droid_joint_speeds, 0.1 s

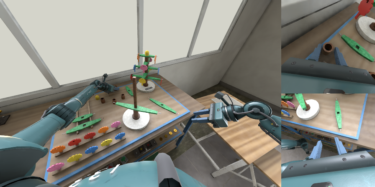R joints 31 58 -33 109 -88 64 -39, 462 -200 121, 25 66 -71, 94 -35 0, 42. L joints 52 32 -36 40 -102 37 -39, 722 372 32, 75 -25 -61, -31 -95 1, 41. Torso joints 387. Base. Camera 113 18 525, 75 16 -64, 21 -98 0

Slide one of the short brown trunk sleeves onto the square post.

[0.00, 0.00, 0.00, 0.00, 0.00, 0.00, 0.00, 0.61, 0.03, -0.01, -0.01, -0.04, 0.00, 0.05, 0.01, 0.62, 0.000, 0.000, 0.000, 0.00]
